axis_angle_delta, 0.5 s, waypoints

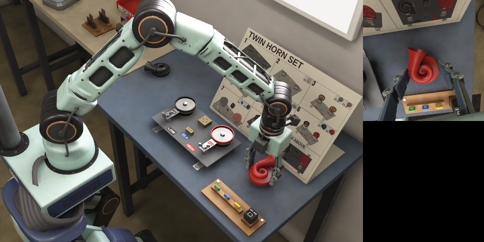R 431 -359 51, 0 0 -100, 11 -99 0, 70. Base. Camera -252 -791 1056, 46 52 -72, 76 -65 1

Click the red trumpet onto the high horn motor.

position: 0.0 2.3 4.9; rotation: 0.00 0.01 -1.00 43.0; gripper: 5.8
base: 0.0 0.0 0.0
